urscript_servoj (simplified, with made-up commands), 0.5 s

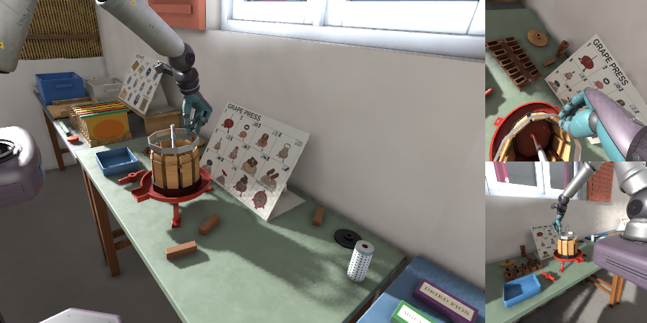R joints 18 37 27 95 -18 34 -5, 561 44 232, -30 -11 -95, 89 33 -32, 0, tips 15 39 124, 23 53 125, 6 53 125, -10 43 56, -22 42 51. Torso joints 741. Base. Camera 160 -727 569, 56 69 -46, 79 -61 5
servoj([0.3111, 0.6402, 0.4684, 1.6639, -0.3114, 0.5989, -0.0893])
rq_move(255)
set_thumb([0.015, 0.039, 0.124])
set_index([0.023, 0.053, 0.125])
set_middle([0.006, 0.053, 0.125])
set_ring([-0.010, 0.043, 0.056])
set_little([-0.022, 0.042, 0.051])
set_torso([0.741])
set_base([0.000, 0.000, 0.0000])

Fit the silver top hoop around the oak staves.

servoj([0.2996, 0.6511, 0.4560, 1.6570, -0.3160, 0.6037, -0.0775])
set_thumb([0.019, 0.065, 0.112])
set_index([0.020, 0.040, 0.119])
set_middle([0.005, 0.043, 0.120])
set_little([-0.021, 0.041, 0.051])
